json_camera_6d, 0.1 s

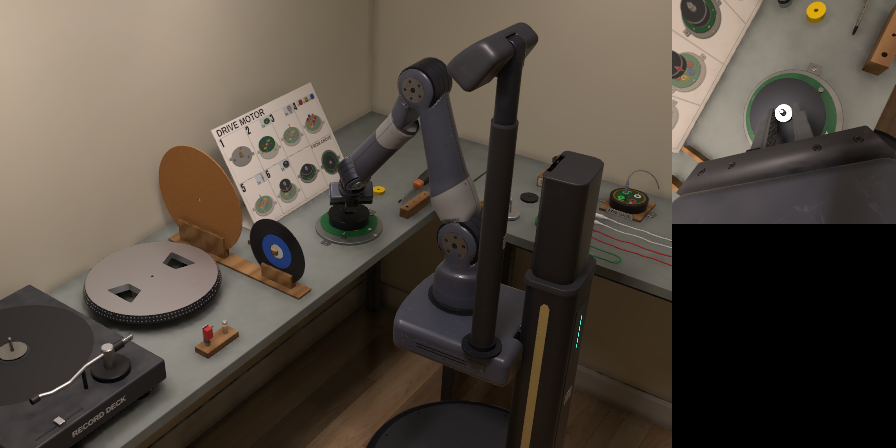R 35 -45 2397, -4 36 93, 100 -4 6, 23. Base. Camera 1261, 0 -86 -51
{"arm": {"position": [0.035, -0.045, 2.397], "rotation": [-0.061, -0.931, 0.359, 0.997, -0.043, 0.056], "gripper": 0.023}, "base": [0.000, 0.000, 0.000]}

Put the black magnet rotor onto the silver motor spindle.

{"arm": {"position": [0.035, -0.044, 2.396], "rotation": [-0.061, -0.931, 0.359, 0.997, -0.044, 0.056], "gripper": 0.038}, "base": [0.000, 0.000, 0.000]}
